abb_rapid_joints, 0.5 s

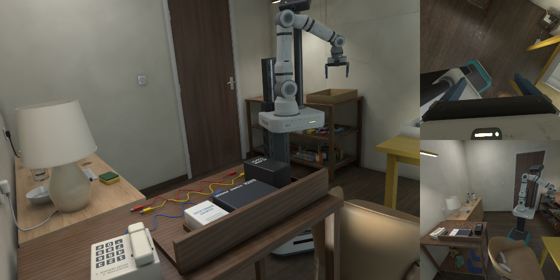R joints -92 -4 124 16 53 -65, -7 382 287, -22 12 -97, 52 86 -1, 110. Torso joints 515. Base. Camera 1767 -699 479, -96 11 -27, 14 98 -11
MoveAbsJ [-92.1,-4.1,124.0,15.6,53.4,-65.4], vmax, fine, tool0;
g_MoveTo 110.0;
Set_torso [514.6];
Set_base [0.0,0.0,0.0];

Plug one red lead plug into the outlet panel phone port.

MoveAbsJ [-93.3,-2.7,122.9,15.0,53.2,-63.8], vmax, fine, tool0;
Set_base [-1.2,-2.2,-19.1];
